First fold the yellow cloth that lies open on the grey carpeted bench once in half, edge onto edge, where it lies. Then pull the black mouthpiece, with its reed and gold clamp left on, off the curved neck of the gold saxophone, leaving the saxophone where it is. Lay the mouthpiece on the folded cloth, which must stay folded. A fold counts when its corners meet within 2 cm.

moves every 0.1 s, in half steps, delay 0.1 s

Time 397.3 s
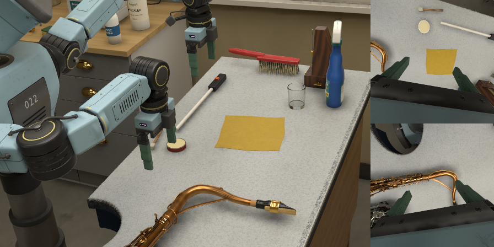C530 R468690539501600499544500590110e420645482 L498678629500600500544500590110e443623681

hold
L501500502
L505502509500496500500
L510504520499492498500
L514508534498486497500e489512513
L518510545498482497500e484516519
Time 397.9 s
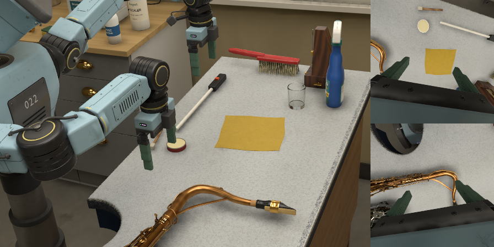C530 R468690539501600499544500590110e420645482 L499678632500600500541500591110e443624682

L522516555495478496500e483524522
L524524563495474496500e482532525
L524534567496472498500e482538525
L523542568495470499500e487546522
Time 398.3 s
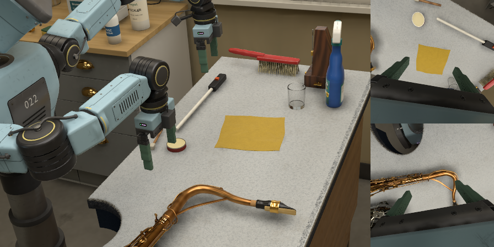C530 R468690539501600499544500590110e420645482 L503682643503600497526502597110e439629686

L522550566496472500500
L520560560496474500500e495554515
L518568550497474502500e499556510
L518570538498476504500e507556503
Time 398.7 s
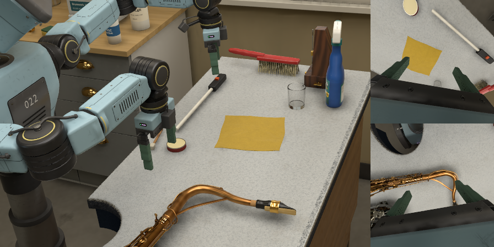C530 R468690539501600499544500590110e420645482 L508693657504600494505506600110e437640691

L518572526500480504500e512552497
L519570516502484503500e516552492
Re498498501 L520566506502488503500e521546488
Re498500501 L521558499504490502500e525538483
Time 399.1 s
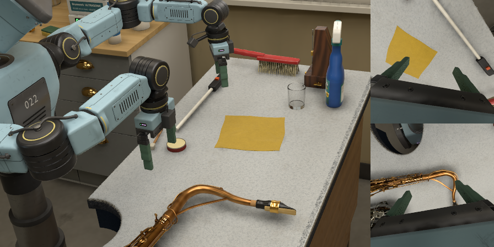C530 R468690539501600499544500590110e420645482 L512708664502600493489507599110e439652690

L523546491505494501500e526530482
L519542489507496503500e525526480
L517532490e522518482
L516524492504498500500e517512485
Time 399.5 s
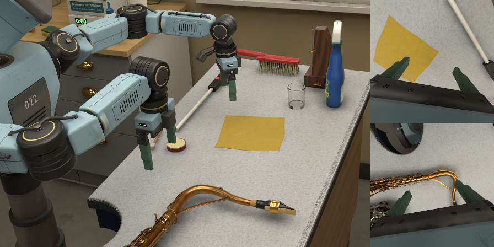C530 R468690539501600499544500590110e420645482 L516719663500600497484503599110e445660686

L512516493504498500500e516508488
L509510495504500500500
hold
hold
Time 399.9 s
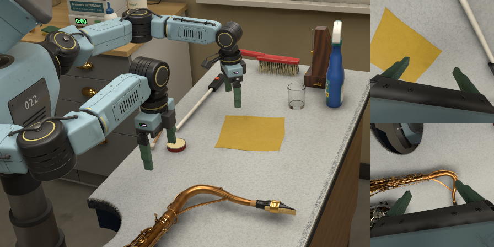C530 R468691539501600499544500590110e420645482 L519723661500600500483500599110e448662683

L500500500
hold
hold
L498514501500500500478
L498528501500500500460
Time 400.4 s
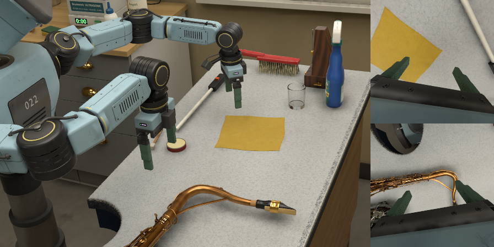C530 R468690539501600499544500590110e420645482 L519723661500600500483500599110e448662683

L498536501500500500460
L498538501500500500460
L498540501
L497540502500500500460
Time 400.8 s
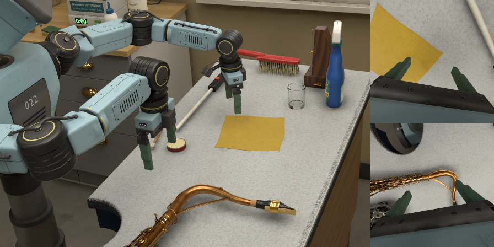C530 R468690539501600499544500590110e420645482 L519730661500600500483500599094e448664683

L498536501500500500460
L498534501500500500460
L500530500500500500469
L500528500
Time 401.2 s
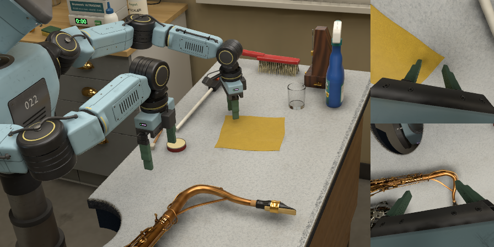C530 R468690539501600499544500590110e420645482 L518738662500600500483500599044e449666682

L500516500
hold
L500506500
hold
L500506500500500500490
L500506500500500500490
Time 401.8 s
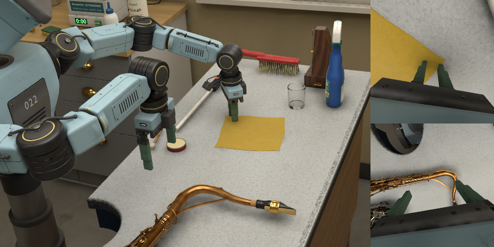C530 R468690539501600499544500590110e420645482 L518741662500600500483500599028e449667682

L500506500500500500490
L499506498498500501491
L499506498498500501491
L499506498500500500495
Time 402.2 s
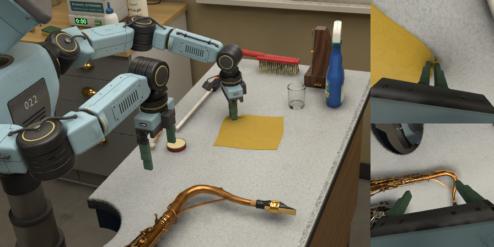C530 R468690539501600499544500590110e420645482 L518741662500600500483500599009e449667682

hold
hold
hold
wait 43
L501498495508500502500
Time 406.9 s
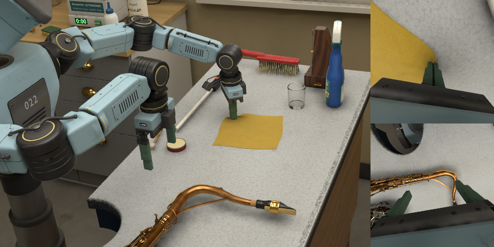C530 R468690539501600499544500590110e420645482 L518741662500600501483499599002e449667682

L503492486516500504500
L505482478526500505500
L504474472534500505500
L506474464535498504500
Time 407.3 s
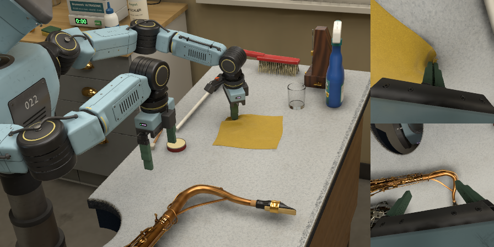C530 R468690539501600499544500590110e420645482 L519739658497599515484484597002e452669678

L508478455534498505500
L508482448531502505500
L508484444526504505500
L507490442518508503500
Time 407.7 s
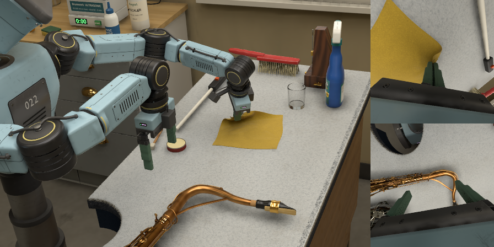C530 R468690539501600499544500590110e420645482 L521734648494592538485461591002e460673668

L508494439510512501500
L502498442503518501500
L498500450496522500500
L493502465488526500500
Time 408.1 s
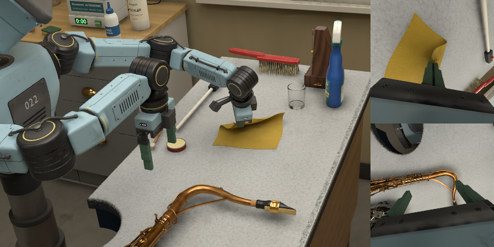C530 R468690539501600499544500590110e420645482 L522733636497590544495455589002e465676658

L487504478481530500500
L483506487478532502500
L483508492479530504500
L484508493480530505500e480484536
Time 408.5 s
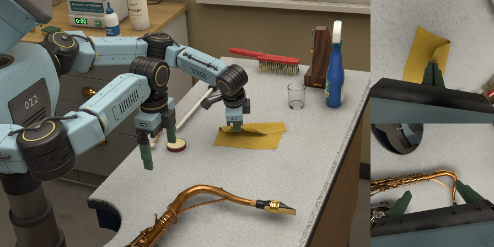C530 R468690539501600499544500590110e420645482 L519734631505595532516468593002e462675663

L484508493478530506500
L485508495478528506500
L484510496479528508500
L485512498480530510500
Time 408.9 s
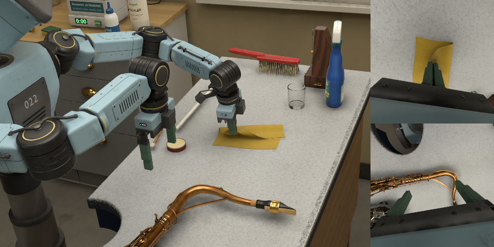C530 R468690539501600499544500590110e420645482 L515736630506599515537484591002e458672671

L486514499481528511500
L488510500485522509500
L491506501490516506500
L496502500495508503500
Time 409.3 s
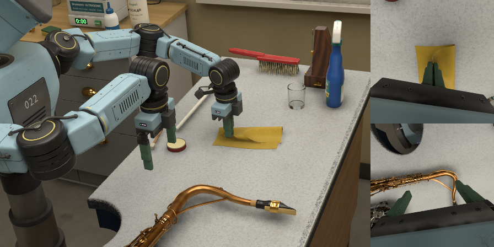C530 R468690539501600499544500590110e420645482 L512738629501600501554498584002e455671675

hold
hold
L493504500500504500500
L488506500500506500500
L487506501500506500500
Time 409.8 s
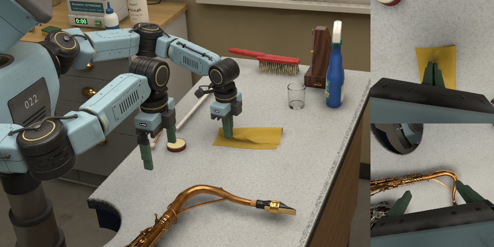C530 R468690539501600499544500590110e420645482 L512739629500600500557500582002e454671675

L488504500500506500500
L493502500
L497500499500502500500
hold
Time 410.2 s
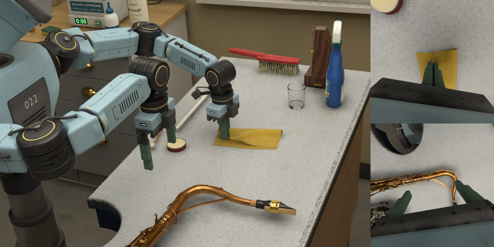C530 R468690539501600499544500590110e420645482 L509740629500600500560500580002e453670677

hold
L500500500500500500540
L500500500500500500540
L500500500500500500540
L500500500500500500530
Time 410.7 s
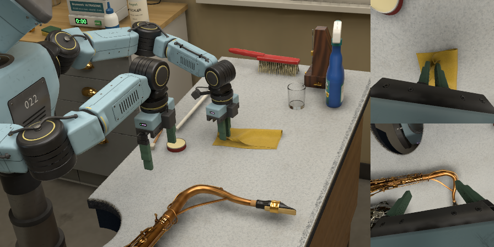C530 R468690539501600499544500590110e420645482 L509740629500600500561500580020e453670677

hold
hold
L498500501
L491500508
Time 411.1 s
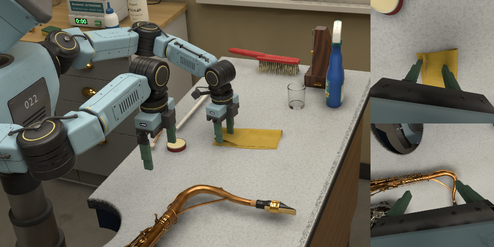C530 R468690539501600499544500590110e420645482 L509740629500600500561500580050e453670677

L482502513
L475502506
L473504491
L473504479
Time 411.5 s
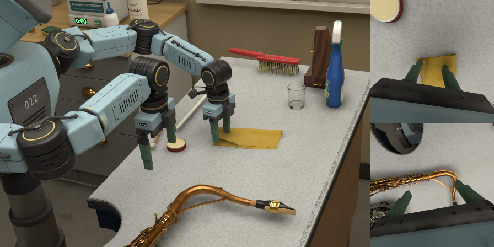C530 R468690539501600499544500590110e420645482 L506740631500600500561500580050e451669679

L474504473
L475502471
L477502470
L478502471
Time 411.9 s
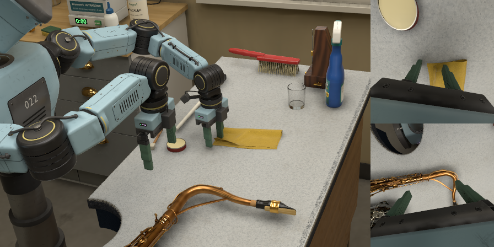C530 R468690539501600499544500590110e420645482 L500740625500600500561500580050e451669679

L480502475
L486502485
hold
hold
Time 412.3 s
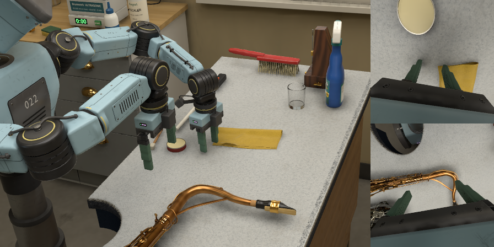C530 R468690539501600499544500590110e420645482 L496741620500600500561500580050e452671678

hold
R502508503498494497497 L500476500499498498500
R504516507497488495500 L502450499496496498500
R506524510497482490494 L504432495493496497500
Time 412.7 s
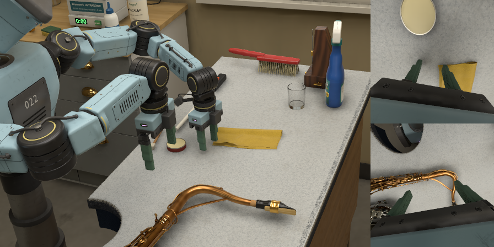C530 R468691539502600499541500591107e420645482 L496737620501600499560500580050e451670679

R509530511496478486488 L507428484492494495500
R509534511496476486500 L515436458489490493500
R510534513496474486495 L522450433486488492500
R511534514496474486500 L528466415487488489500e534516460
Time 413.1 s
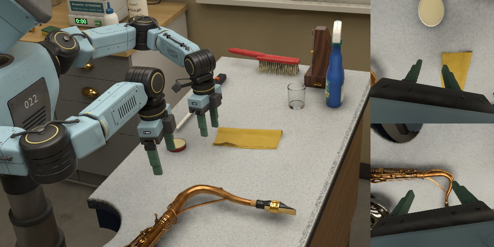C530 R470698542512599497526500597090e420647483 L498723614505600492555504583050e451666679

R511534514497474483494 L533476408486488488500
R509534515500474484500 L532484403486488488500
R511534514500474484494 L532488403486488488500
R511534514500474484500 L534490402486488488500
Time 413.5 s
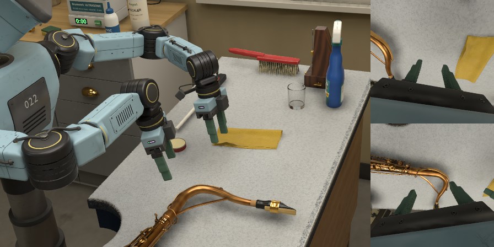C530 R472705545524597499506500600078e420651482 L505719594515597483548508588050e459671669

R509532515501474486494 L536490401486490488500
R509532515501476486500 L533492400487490487500
R510532517502476485494 L532494403487490487500
R510534517504474484500 L532496406488490488500
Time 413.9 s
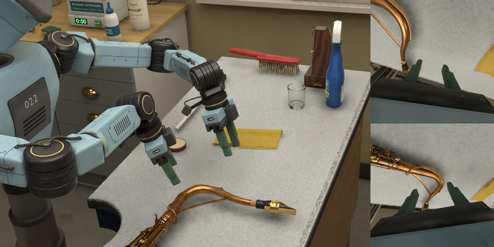C530 R475712548535594504487500599066e419655481 L513717572526593476541512590050e467677654

R509532518504474484494 L533496408490490487500
R508532516503476486500 L532500410490490487500
R507530515504478488500 L530504414491492489500e513506429
R506522513505482490500 L528512420492494491500
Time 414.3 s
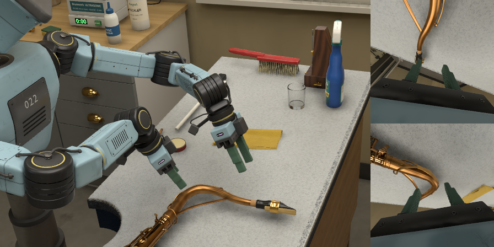C530 R477719552543589514468500595060e418660479 L520717553536589471536516592050e471681638

R505516509504486491500 L526518423495496491500
L521520438496496493500
R499502503500498500497 L515516456
R498500501500500500497 L508510479
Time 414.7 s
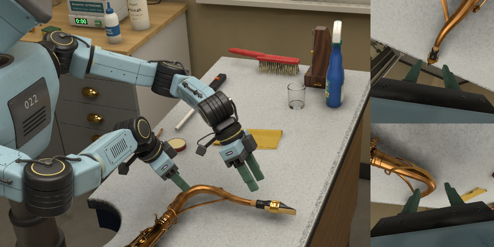C530 R478722554546586520461500592060e417663478 L526720537541586469534517593050e473682623

R500500500 L502504492499500498500
hold
hold
hold
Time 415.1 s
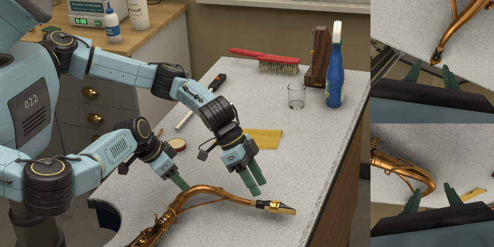C530 R478722554546586520461500592057e417663478 L526721535542585469534517593050e472683620

L501500502
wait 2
R511512503 L501522502
R524526504 L502544503
R530536507 L502554503
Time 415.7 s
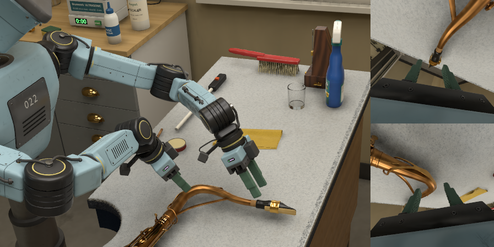C530 R479724554546587520461500592057e417664478 L526724536542585469534517593050e472683620

R530536507 L501550502
R525534506 L498544501
R519530505 L497536499
R515526505 L499520498
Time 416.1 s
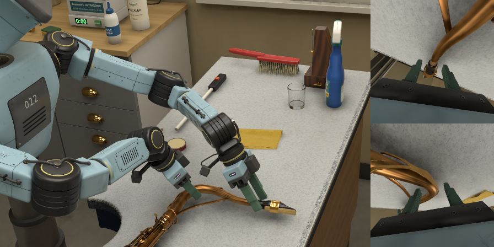C530 R485732555546587520461500592057e419668483 L527734536542585469534517593050e470688620

R512522504
R507512503
hold
hold
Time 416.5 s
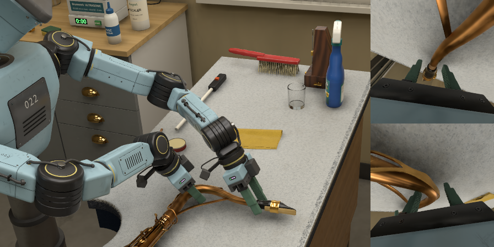C530 R487736556546587520461500592057e419671486 L527736536542585469534517593050e469689620

R500500500500500500460 L500500500500500500460
R500500500500502500460 L501500502500500500460
R500500500500500500460 L501500502500500500460
R500500500500500500467 L500500500500500500468
